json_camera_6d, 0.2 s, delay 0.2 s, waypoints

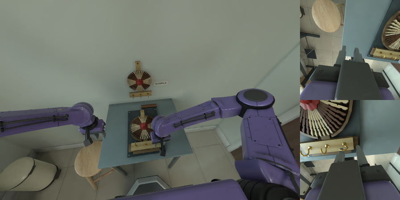R 53 254 589, 0 68 73, 98 -15 14, 38. L -269 193 544, 0 68 74, 99 -10 9, 27. Base. Camera 1461, 0 -68 -73
{"right": {"position": [0.053, 0.254, 0.589], "rotation": [-0.204, -0.716, 0.668, 0.979, -0.150, 0.139], "gripper": 0.038}, "left": {"position": [-0.269, 0.193, 0.544], "rotation": [-0.131, -0.730, 0.671, 0.991, -0.096, 0.089], "gripper": 0.027}, "base": [0.000, 0.000, 0.000]}

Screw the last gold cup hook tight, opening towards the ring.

{"right": {"position": [0.035, 0.244, 0.599], "rotation": [-0.442, -0.656, 0.612, 0.897, -0.325, 0.299], "gripper": 0.038}, "left": {"position": [-0.270, 0.193, 0.543], "rotation": [-0.131, -0.730, 0.671, 0.991, -0.096, 0.088], "gripper": 0.027}, "base": [0.000, 0.000, 0.001]}
